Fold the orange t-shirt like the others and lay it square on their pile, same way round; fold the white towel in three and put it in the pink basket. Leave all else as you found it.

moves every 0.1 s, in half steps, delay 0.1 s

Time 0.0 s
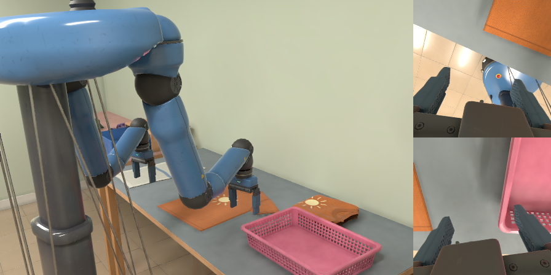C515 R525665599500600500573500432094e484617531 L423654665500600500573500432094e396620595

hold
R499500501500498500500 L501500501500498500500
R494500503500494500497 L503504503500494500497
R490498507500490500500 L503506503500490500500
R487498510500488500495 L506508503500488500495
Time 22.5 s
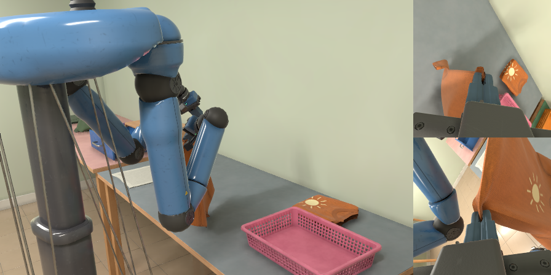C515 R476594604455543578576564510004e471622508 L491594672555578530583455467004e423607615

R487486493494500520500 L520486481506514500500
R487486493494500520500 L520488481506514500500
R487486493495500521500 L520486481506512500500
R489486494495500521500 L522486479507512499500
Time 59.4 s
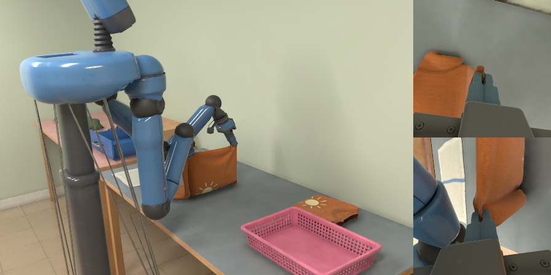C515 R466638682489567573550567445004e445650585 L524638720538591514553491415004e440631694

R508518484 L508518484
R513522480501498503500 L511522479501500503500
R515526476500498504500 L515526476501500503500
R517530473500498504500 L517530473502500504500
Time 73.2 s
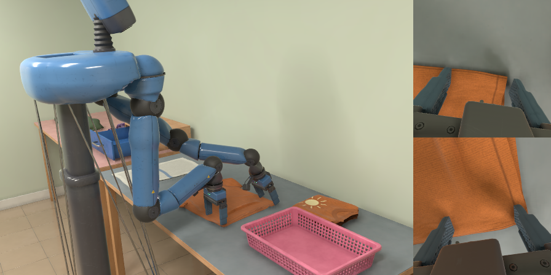C515 R498689633500600506554505416094e438649581 L557686672534592521552501414087e460613669

R501500498 L494462506502508504496
R502500501499500502500 L493458507502508504500
R502500501 L491460506502508504497
R502498501499500502500 L491468506501510506500
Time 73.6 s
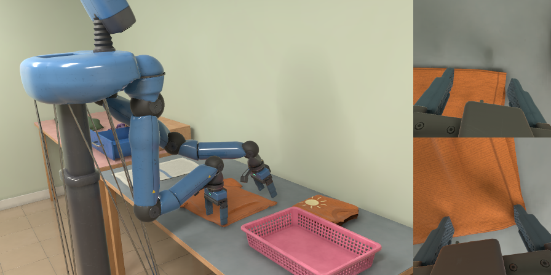C515 R498689633499600505554505416094e439649581 L556679673533592521547503412080e458616670

R503498502 L490478508501512506495
R505500503499500502500 L491486511501518506500
R503500502 L489494514502526508496
R503500502 L487498518501530510500
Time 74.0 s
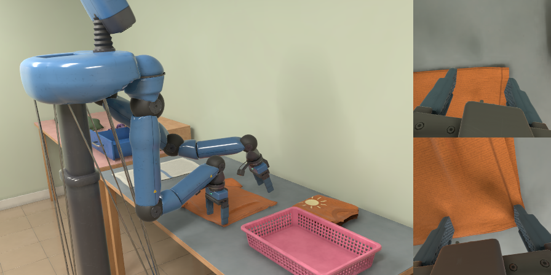C515 R499688634497600504554505416094e440650583 L553674676530594517533506406071e456619672

R502500504 L485496521501530510496
R504500505 L484496523501530510500
R507498504 L483496527501530510496
R509498505 L481498531501532510500
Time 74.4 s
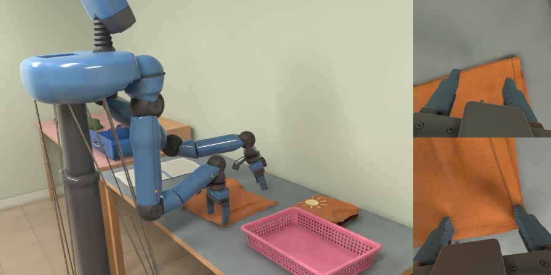C515 R500688634497600504554505416094e441650584 L550674681527596511510509401063e455621676

R511500509 L479498534501532510496
R513500510 L479498539502530508500
R513500510 L477496542502530508495
R514500511 L475498544501530510500
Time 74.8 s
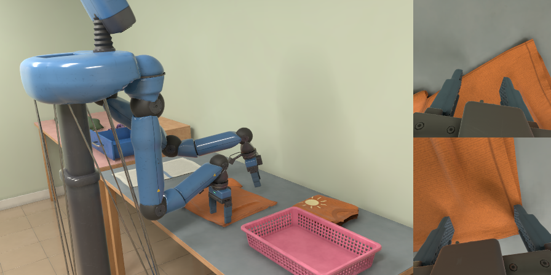C515 R503689636497600504554505416094e444650586 L545673689522597506485509402054e453623681

R516498512 L473498547501530510496
R519500512 L471498550501530510500
R519500514 L470498552501530510496
R521498515 L470498557501530510500
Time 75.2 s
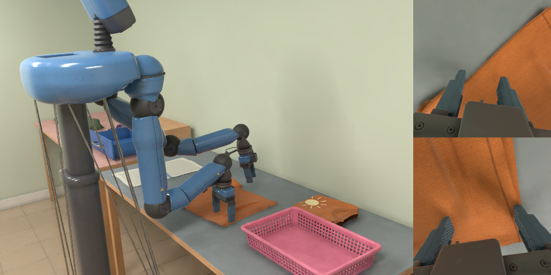C515 R506689639497600504554505416094e447650588 L540673699517599502465508407046e452623686

R521498515 L469500558501530510496
R521500515 L469500558502530508500
R521500515 L469498558502528508497
R521500515 L470498557500526507500
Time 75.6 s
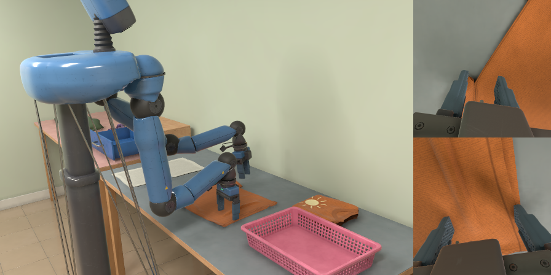C515 R512689643497600504554505416094e452650592 L532673713509600500442505419039e450624694

R519500514 L472498553500524507500
R518498513 L473500547502522508500
R518498513 L475500544501520506495
R516500512 L478500540501516506500
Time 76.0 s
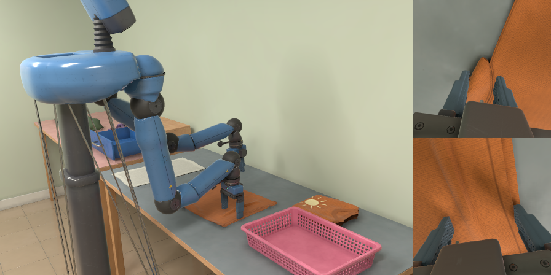C515 R516688646497600504554505416094e456649596 L526673724504600499429502430034e449623699

R513500510 L479500539501514506500
R513498510 L483498532501514506500
R511500509 L485498528501512503500
R509500505 L489500521501508503500
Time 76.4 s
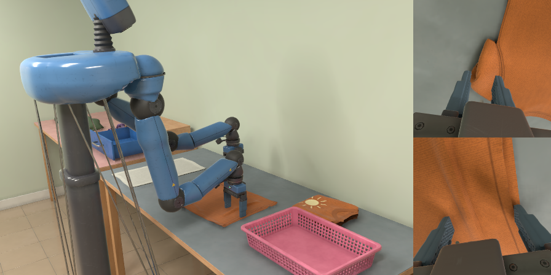C515 R519689648497600504554505416094e459649598 L522672731501600499422500438034e448623702

R507498504 L490500517501506503497
L494498510500504500497
R500500500 L498500503500502500497
hold
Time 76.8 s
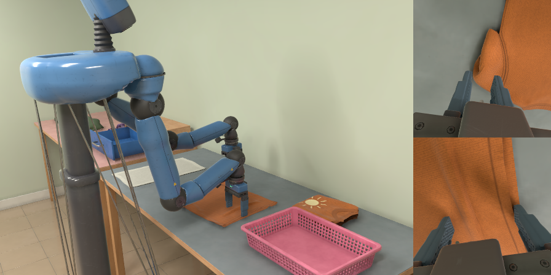C515 R519688649497600504554505416094e460648598 L521673734500600499420500440031e448622703

hold
hold
hold
R500496500
R502490501500498500500
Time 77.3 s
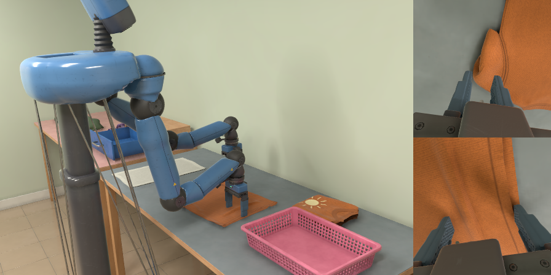C515 R519689649497600504554505416094e460648598 L521673733500600499420499440031e448622703

R503486502500496500500 L498500499
R503484502500494500500 L498502499
R506480501498494499500 L499504502
R508478502498494499495
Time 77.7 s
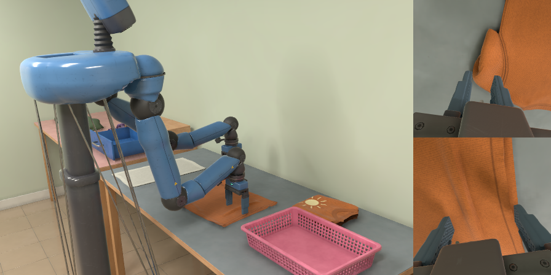C515 R520685649498600504558504418094e461648599 L521673733500600499420499440031e448623703

R509480505498490499500 L499502502
R510484506498486499491 L499504502
R515490507500480500500 L497506501
R518492509500474500495 L497504501
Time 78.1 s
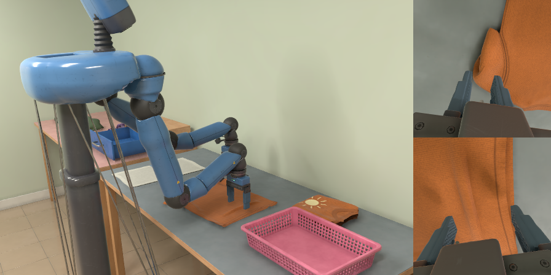C515 R523681650498600503566503425085e464647602 L521674734500600499420499440031e448623703

R520492510500470500500 L499504502
R523492512499470497495 L499504502
R525492513499470497500 L499506502
R527494514500470500496 L496506502
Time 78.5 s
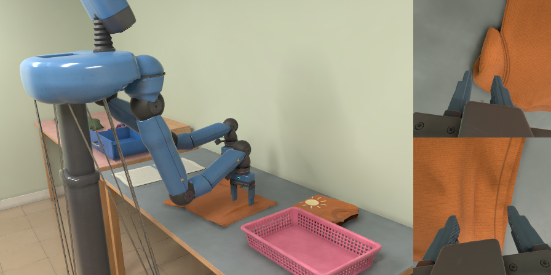C515 R528680653498600502581502442075e469645605 L520675734500600499420499440031e447623703

R529494513500470500500 L496504502
R530494516499470497495 L499504502
R530496516499470497500 L499504502
R530496516498470499495 L499504502
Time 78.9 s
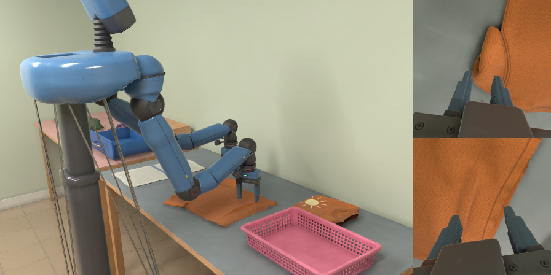C515 R534679656499600501593502462066e474643609 L520676735500600499420499440031e447623704

R531496514498470499500 L499506502501498498500
R530496516501470498496 L498506503
R528498515501470498500 L496504502500500500500
R527498514499470497495 L497504501
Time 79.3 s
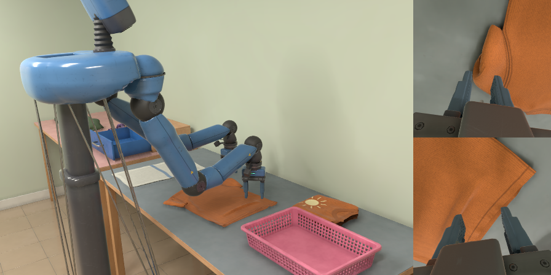C515 R540678659499600500598501482057e479641612 L520678735500600500420500440031e446624704

R527498514498470499500 L497506501
R527500514500468500496 L499504502
R525502513500468500500 L499504502
R525502513501470498495 L499504502
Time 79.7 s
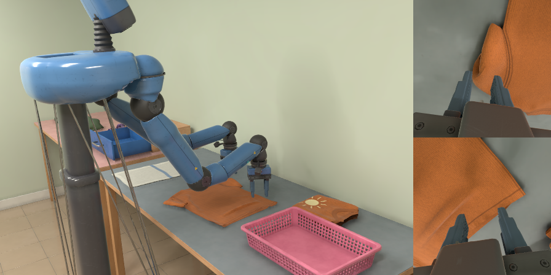C515 R547679663499600499600501509048e485636616 L519679735500600500420500440031e446624704

R523504512501470498500 L496506502
R523506512500468500496 L496506502
R521508511500470500500 L499504502
R523508512502472501497 L499504502
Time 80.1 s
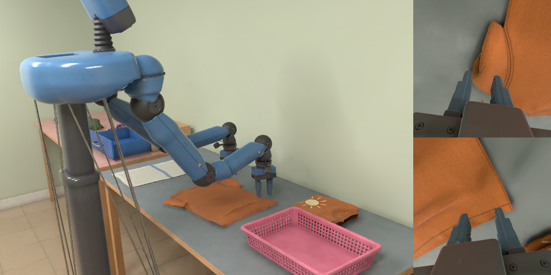C515 R552680666500600500595500532039e489633619 L519680736500600500420500440031e446624704

R520510510500472500500 L499504502
R518508509501474498497 L499504502
R516508508501478498500 L499502502
R515506507500482500500 L497502501
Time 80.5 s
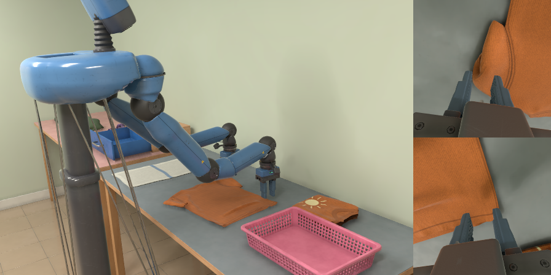C515 R556682667500600500588500548033e491631620 L519681736500600500420500440031e446624704

R511506505500484500500
R509504505500486500497 L500502500
R507504504500490500500 L500502500
R505504503500492500500
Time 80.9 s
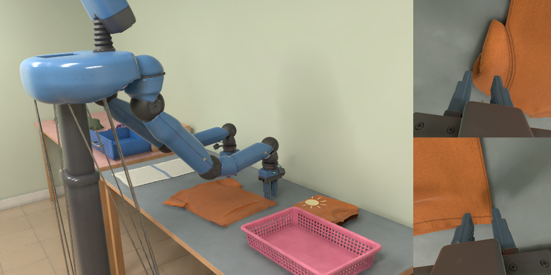C515 R559684669499600500581501558030e494628622 L519682737500600500420500440031e446624704

hold
hold
hold
R498504499 L498506499
R498508499 L497510498
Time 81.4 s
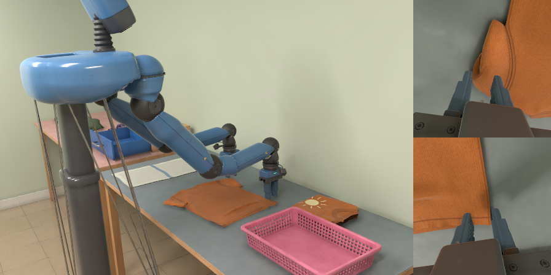C515 R559684669500600500580500560030e494628622 L518682736500600500420500440031e445624704

R497512498 L496516500
R497514498 L496520500
R497514498501500498500 L495520497502500501500
R497514498 L497518498
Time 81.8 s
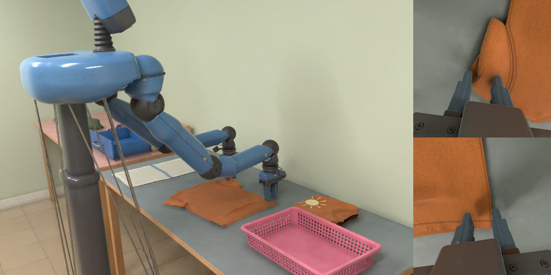C515 R558687669500600500580500560030e493629622 L518686736500600500420500440031e445625704

R498512496 L497516498500500500497
R497510498 L496512500500500500496
L498506499501500498509
L500502500
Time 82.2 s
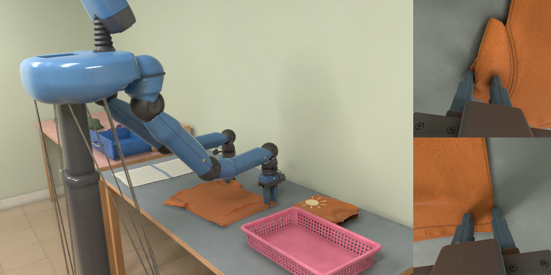C515 R558690668500600500580500560030e493630621 L517689736500600500420500440027e444626703

hold
hold
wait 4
R500500500 L500500500
R500502500 L500502500
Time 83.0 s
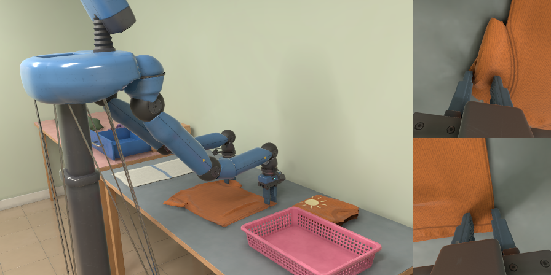C515 R558690668500600500580500560030e493630621 L517689736500600501420501440030e444626703

R500504500 L500506500
L500506500
R500502500 L500506500
R500504500
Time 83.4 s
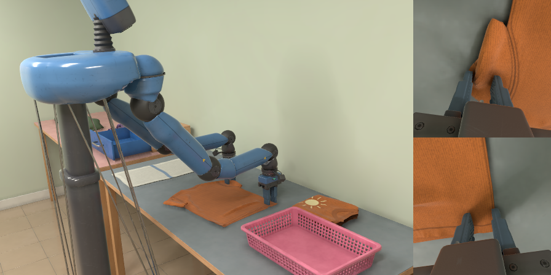C515 R558690668500600500580500560030e493630621 L517690736500600501420501440030e444626703

hold
R500504500
L498506499
R500506500
R498506499500500500495 L498506499499500502495
hold
R498506496500500500490 L497508498500500500490
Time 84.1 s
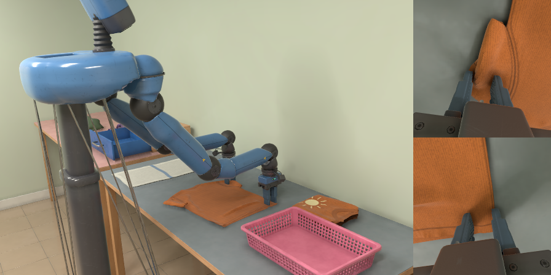C515 R558690668500600500580499560030e493630621 L517690736500600500420500440029e445625704

R496506495500500500490 L495506497
R495506497 L495506497500500500497
R497506498500500500497 L495508497
R495508497500500500494 L495508497501500503497
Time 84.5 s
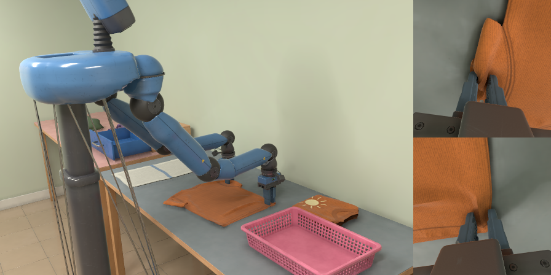C515 R557690668501600500580499560020e492630621 L517690736501600500420501440017e443626703

hold
R497506498499500502497 L495508497500500500497
R495506497 L495508497
R494508494500500500495 L493508496499500502494
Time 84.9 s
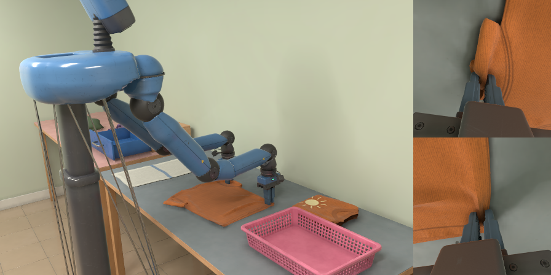C515 R557690667500600500580500560011e492631621 L516690735501600501420501440012e443627702

R491506492500500500495 L490508494499500502494
R491506492 L490506494
hold
hold
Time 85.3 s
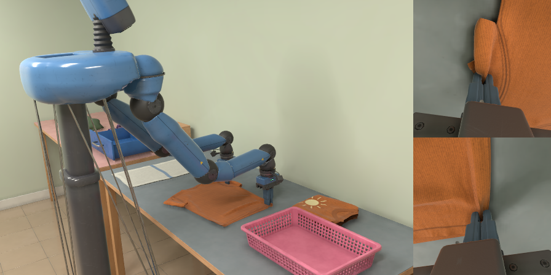C515 R555690666501600500580499560005e490632619 L515690734501600500420501440004e441629702

R498508499499500502490
hold
hold
R497502498503500499500 L497500498503500499500
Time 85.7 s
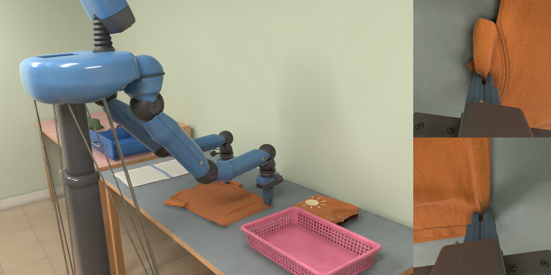C515 R555690666501600500580499560004e490632620 L515690734501600500420501440004e441629702

R495498497505500496500 L493492496504500498500
R494494494504500493500 L491486492506500494500
R494488494506500490500 L487480490508500491500
R490484494509500489500 L484474488509500489500
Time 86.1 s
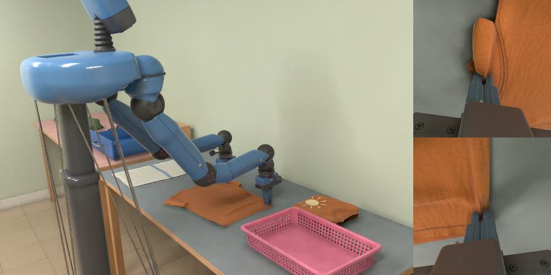C515 R555689666504600503580495560004e486636616 L513688733504600504420506440004e436633699

R488484493511500486500 L481468486508500486500
R489484491512500484500 L477468481510500483500
R487484490512500484500 L473470479513500482500
R486484489513500482500 L470474479514500485500
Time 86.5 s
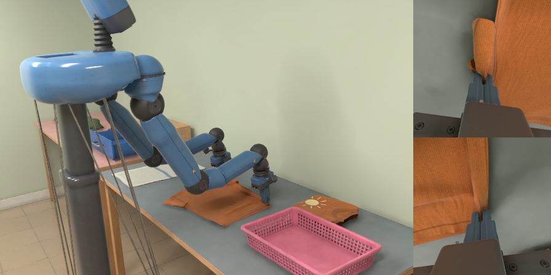C515 R553686664514598511579483559004e480640612 L509682730514599510421517441004e428639695

R486486489513500482500 L471478478512500484500
R484490488513500482500 L470482477513500482500
R484494488513500482500 L466488475513500482500
R484496488513500482500 L466494475512500484500
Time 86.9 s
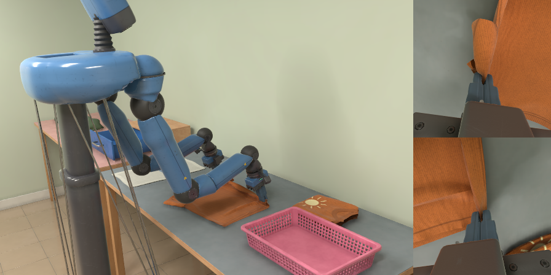C515 R549683661528594521575465556004e467646603 L502677724528594522425535444004e412646686

R486498489513500482500 L468500476512500484500
R486502489513500482500 L469506478513500482500
R484504488513500482500 L470512477513500482500
R486506489513500482500 L470516477513500482500
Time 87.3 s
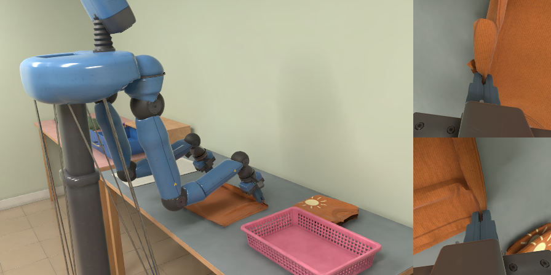C515 R546683659540587530570450552004e457649595 L495677719540587530431550448004e396650680

R487510490513500482500 L473520479513500482500
R486512492512500484500 L476524483512502484500
R488512493511500486500 L479524485511502486500
R493510496510500487500 L484522488510500487500
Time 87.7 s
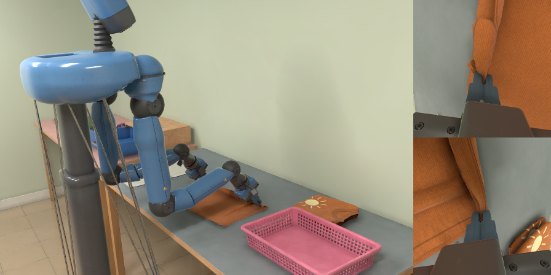C515 R543685657550578538563437546004e447650588 L489682715550578538437563454004e381650677

R495508497507500488500 L486520492507500488500
R495508497505500491500 L490516494505500491500
R497506498504500493500 L493510496503500495500
L499506497
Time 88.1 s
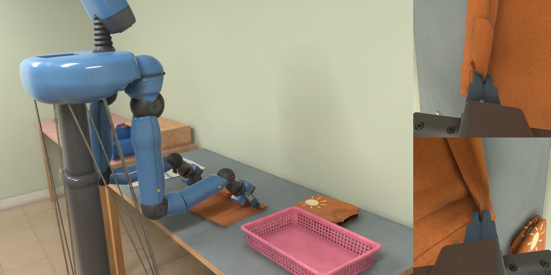C515 R541687656556572542558430543004e443650585 L487685713556572542442570457004e375649676

hold
L500500500
hold
R500498500500500500510 L498498499500500500507
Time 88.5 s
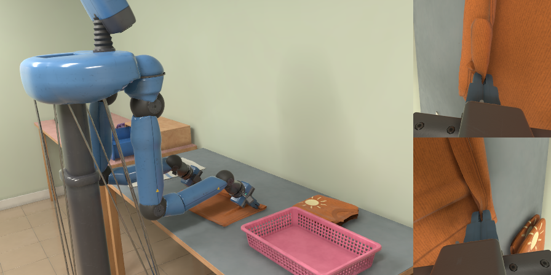C515 R541687656556571542557430543004e443650585 L487686713556571542443570457004e375649676

R498498499496500507507 L498498499496500507500
R497498498491500515518 L497498498492500514518
R497496498487500518500 L497496498487500518500
R497498498487500518523 L497496498486500519515
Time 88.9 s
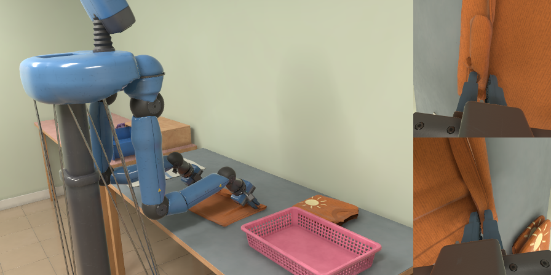C515 R541687655551577539562436546011e445650587 L486686712551577539438564454022e377649676

R497496498486500519500 L497496498487500518500
R496496495486500519500 L497498498487500518500
R495498497486500519500 L497496498487498518500
R497498498487500518500 L497496498486498519500
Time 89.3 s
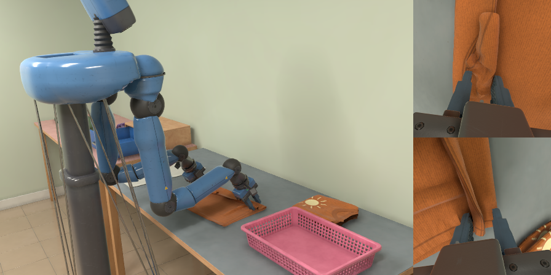C515 R540686655538588529571452552032e453650593 L485685712538588529430548447032e386650678

R497496498487500518500 L497498498486500519500
R497496498487500518500 L497498498487500518500
R498498499491500511500 L497498498491500511500
L498498499
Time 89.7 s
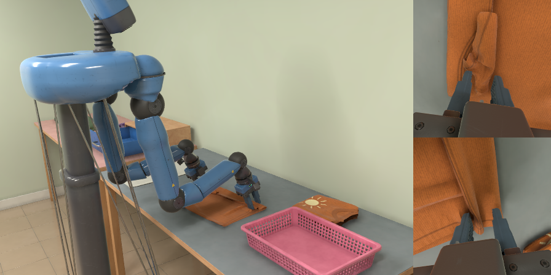C515 R540686655528594521575465556032e460649597 L485684711527594521425534444032e394650680

hold
R498498499
hold
hold
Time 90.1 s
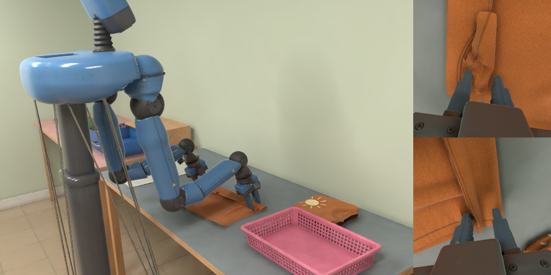C515 R539685654527594521575465556032e460649597 L484684711527594521425534443032e394650680

hold
R498502499497500505500 L500496500
R496504495491500511500 L498492499498500503500
R494504494488500516500 L497486498497500505500
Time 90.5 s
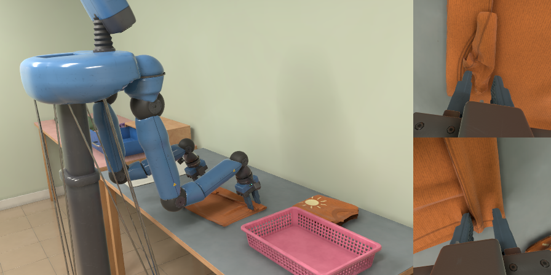C515 R539686654524595518577470557032e461648598 L484684711526594520425533443032e394650680

R491506492486498519500 L495484497496500507500
R486504489486498519500 L493482493495500509500
R481502486488500516500 L489482491492500509500
R476500483491500511500 L482484487493500507500
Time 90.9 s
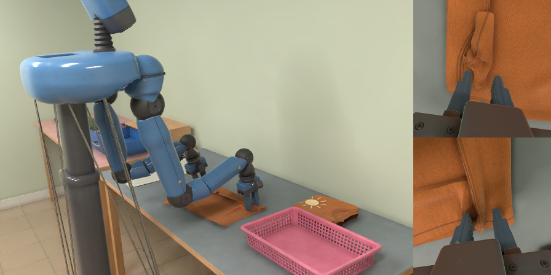C515 R536687652511599508579487560032e466647602 L483680710521597516423526442032e397649681

R471498478493500507500 L476486485497500505500
R468498476497500505500 L470490479498500503500
R468496476498500503500 L464492475498500503500
R467490473 L460492470498500503500
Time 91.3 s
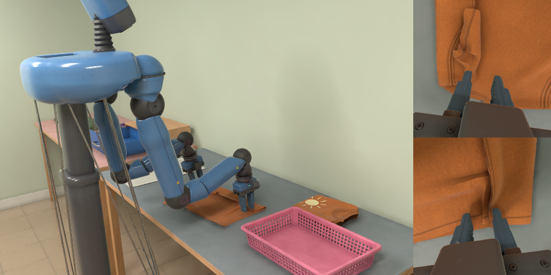C515 R529687647506600505580492560032e462648599 L476678706518597514422522441032e394650680

R466486472501498498500 L458492469498500503500
R464482471502498497500 L457496471498500503500
R462480470502498497500 L457498471498500503500
R462484470502500497500 L458500469495500504500
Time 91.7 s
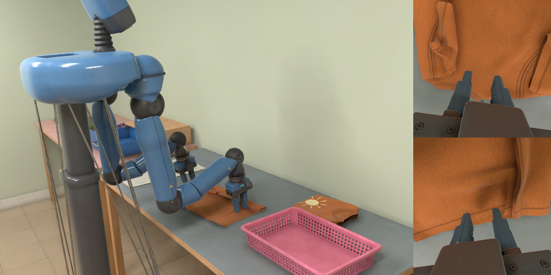C515 R522683640508599506579490561032e454649593 L467676699515598513422520441032e386650678

R461492469501500498500 L457504471494500506500
R461498469 L457508471496500507500
R461502469498498503500 L457510471496498507500
R462504470497500505500 L458514472495498504500
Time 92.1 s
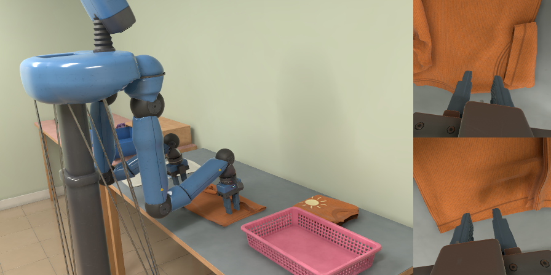C515 R514682634509599507578489561032e447650589 L459678693512599510421515440032e380650677

R464504471498500503497 L462514474495500504500
R469506474498500503497 L465514476497500505500
R473508479498500503497 L470512479497498505500
R479506485 L478510486
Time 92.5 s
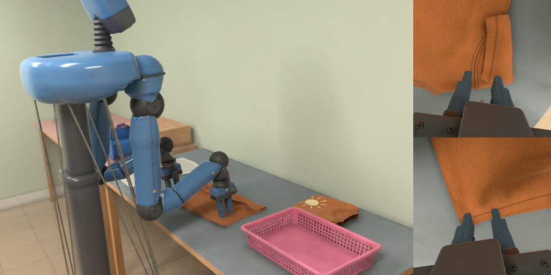C515 R507683628506600505579492561029e440650584 L450681688508599507421511439032e371649676

R486504489 L486506492499500502500
R494502494 L491504495
hold
hold
